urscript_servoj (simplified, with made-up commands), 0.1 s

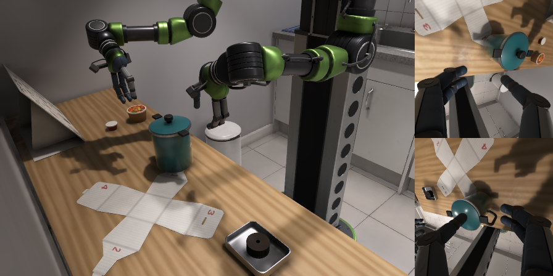R joints 21 23 73 65 -113 85, 569 -254 1048, -1 43 -90, 2 -90 -43, 59, tips 0 -39 145, 12 37 146, -12 37 146. L joints -5 1 103 64 -91 105, 472 31 1055, 1 -42 -91, 1 -91 42, 60, tips 0 39 146, 12 -38 147, -12 -38 147. Torso joints 815. Base. Camera 908 677 1440, -48 -71 -51, -80 59 -7
right: servoj([0.3739, 0.4014, 1.2655, 1.1420, -1.9649, 1.4895])
right: rq_move(136)
right: set_thumb([0.000, -0.039, 0.145])
right: set_index([0.012, 0.037, 0.146])
right: set_middle([-0.012, 0.037, 0.146])
left: servoj([-0.0806, 0.0218, 1.7923, 1.1234, -1.5853, 1.8286])
left: rq_move(134)
left: set_thumb([0.000, 0.039, 0.146])
left: set_index([0.012, -0.038, 0.147])
left: set_middle([-0.012, -0.038, 0.147])
set_torso([0.815])
set_base([0.000, 0.000, 0.0000])

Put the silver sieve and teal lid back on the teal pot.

halt
